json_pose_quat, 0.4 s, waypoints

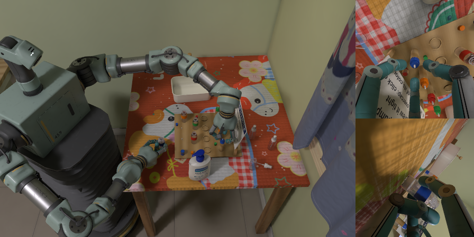R 387 214 27, 2 91 -42, -1 42 91, 28, tips 0 28 102, 19 5 151, -18 4 150. L 633 333 112, 0 0 -100, -80 -61 0, 33, tips 0 25 146, 21 -12 147, -21 -12 147. Base. Camera 836 -369 1102, -33 54 -77, 87 48 -3
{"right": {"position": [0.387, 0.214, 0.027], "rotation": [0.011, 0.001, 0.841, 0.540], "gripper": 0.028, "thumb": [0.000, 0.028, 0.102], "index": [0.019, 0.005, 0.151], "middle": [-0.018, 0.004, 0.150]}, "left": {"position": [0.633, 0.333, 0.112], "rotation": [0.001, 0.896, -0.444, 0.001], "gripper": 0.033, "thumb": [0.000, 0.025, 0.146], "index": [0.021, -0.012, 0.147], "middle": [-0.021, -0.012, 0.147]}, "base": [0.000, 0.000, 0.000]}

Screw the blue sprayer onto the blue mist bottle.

{"right": {"position": [0.386, 0.214, 0.021], "rotation": [0.010, 0.002, 0.842, 0.540], "gripper": 0.014, "index": [0.000, 0.001, 0.143], "middle": [0.000, 0.001, 0.143]}, "left": {"gripper": 0.034, "thumb": [0.000, 0.025, 0.147], "index": [0.020, -0.011, 0.146], "middle": [-0.021, -0.012, 0.146]}}
